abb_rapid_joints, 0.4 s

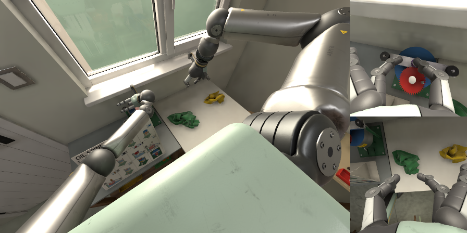R joints 128 72 -126 116 -75 0 -137, 498 -405 392, 26 0 -97, -1 -100 0, 37, tips 0 -28 145, 23 102 129, 0 26 146, -23 102 129. L joints 47 -12 -71 54 34 -76 131, 697 -91 241, 71 23 -67, 19 -97 -14, 22, tips 0 19 144, 23 -102 129, 0 -21 147, -23 -103 129. Torso joints 850. Base. Camera 110 -41 844, 46 -30 -84, -54 -84 0
T_ROB_R: MoveAbsJ [127.6,72.3,-125.7,116.4,-74.8,-0.3,-137.4], vmax, fine, tool0;
T_ROB_R: g_MoveTo 37.0;
T_ROB_R: Set_thumb [0.0,-28.3,144.9];
T_ROB_R: Set_index [23.0,102.4,128.9];
T_ROB_R: Set_middle [0.0,26.5,146.4];
T_ROB_R: Set_ring [-23.0,102.5,129.3];
T_ROB_L: MoveAbsJ [46.7,-12.1,-71.2,54.2,34.4,-76.2,130.9], vmax, fine, tool0;
T_ROB_L: g_MoveTo 22.4;
T_ROB_L: Set_thumb [0.0,19.2,143.9];
T_ROB_L: Set_index [23.0,-102.4,128.9];
T_ROB_L: Set_middle [0.0,-20.9,146.9];
T_ROB_L: Set_ring [-23.0,-102.7,128.9];
Set_torso [849.6];
Set_base [0.0,0.0,0.0];

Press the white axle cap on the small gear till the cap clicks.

T_ROB_R: MoveAbsJ [127.4,71.8,-125.7,115.7,-74.6,0.0,-137.6], vmax, fine, tool0;
T_ROB_R: Set_thumb [0.0,-28.2,145.0];
T_ROB_R: Set_index [23.0,102.5,128.8];
T_ROB_R: Set_middle [0.0,26.9,146.1];
T_ROB_R: Set_ring [-23.0,101.9,129.6];
T_ROB_L: MoveAbsJ [46.2,-13.2,-70.5,51.0,33.0,-75.1,131.2], vmax, fine, tool0;
T_ROB_L: g_MoveTo 35.3;
T_ROB_L: Set_thumb [0.0,32.4,147.6];
T_ROB_L: Set_index [23.0,-102.4,128.8];
T_ROB_L: Set_middle [0.0,-21.0,146.9];
T_ROB_L: Set_ring [-23.0,-102.8,128.8];
Set_torso [848.4];
Set_base [-0.1,0.1,0.0];
